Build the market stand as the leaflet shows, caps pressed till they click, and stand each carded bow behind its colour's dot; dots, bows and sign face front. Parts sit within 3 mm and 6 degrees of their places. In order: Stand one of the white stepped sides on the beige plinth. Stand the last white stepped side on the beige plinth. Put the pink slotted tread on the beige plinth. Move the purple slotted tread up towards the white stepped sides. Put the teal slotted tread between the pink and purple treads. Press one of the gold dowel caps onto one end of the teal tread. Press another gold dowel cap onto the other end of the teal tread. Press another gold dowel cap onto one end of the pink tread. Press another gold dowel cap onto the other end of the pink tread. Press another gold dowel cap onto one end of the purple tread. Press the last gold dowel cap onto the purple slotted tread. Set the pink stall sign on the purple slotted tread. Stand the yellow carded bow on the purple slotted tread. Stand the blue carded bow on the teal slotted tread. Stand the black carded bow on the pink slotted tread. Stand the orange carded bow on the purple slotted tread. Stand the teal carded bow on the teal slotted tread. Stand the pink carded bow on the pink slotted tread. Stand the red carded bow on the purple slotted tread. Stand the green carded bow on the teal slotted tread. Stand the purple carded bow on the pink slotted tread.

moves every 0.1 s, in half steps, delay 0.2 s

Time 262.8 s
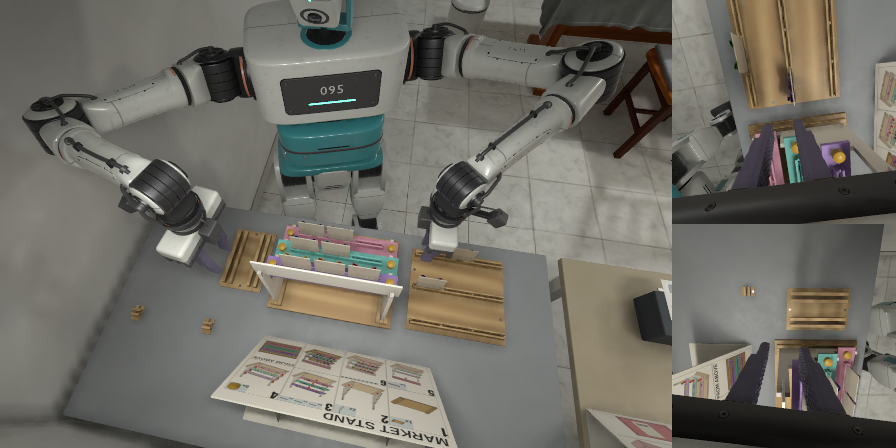C562 R441668319499600501532500595040e381614361 L555688330500600500482500402028e610604376

L583554530e548534559
L581552529e542532559
L574548527
L556536521
L537524514e520530534
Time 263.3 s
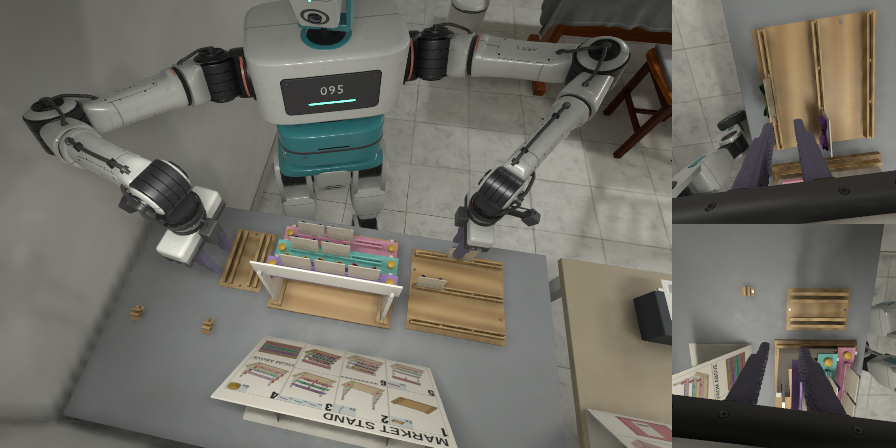C562 R441668319499600501532499595040e381614361 L579703339500600500482500402028e625614392

L519512507
hold
hold
hold
hold
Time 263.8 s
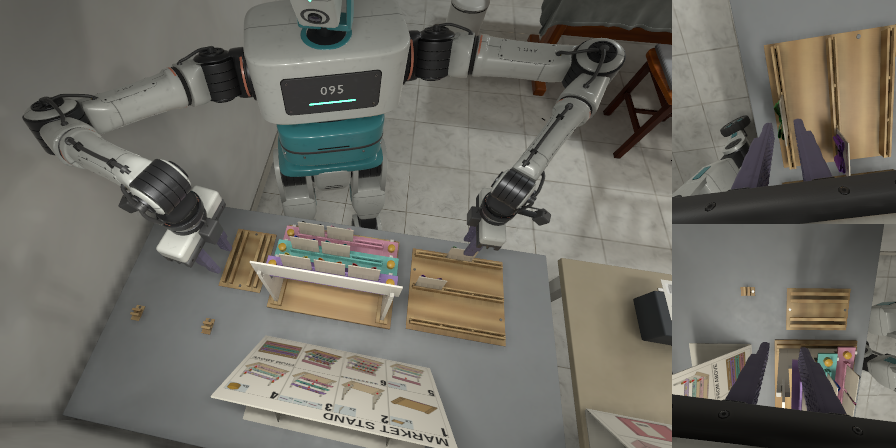C562 R441668319499600501532500595040e381614361 L585707342500600500482500402028e629620399

L498518499
L498536499
L498540499
L500536500
L500520500
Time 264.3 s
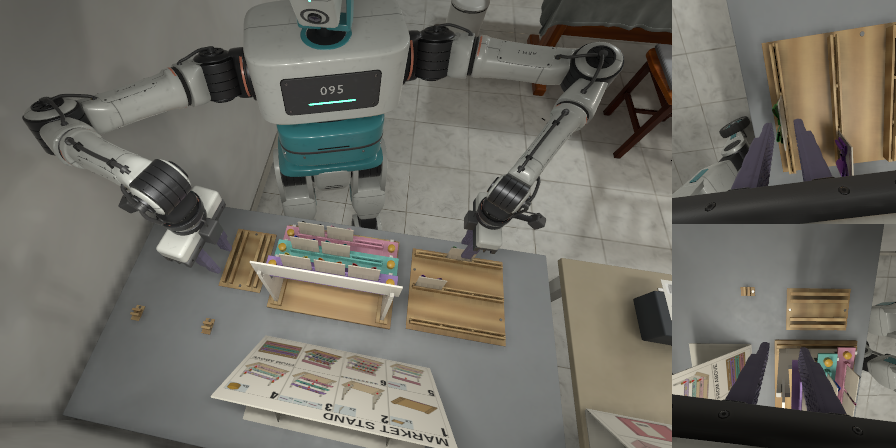C562 R441668319499600501532500595040e381614361 L585712341500600500482500402028e629621398

L500506500
hold
L500500500500500500472
hold
hold
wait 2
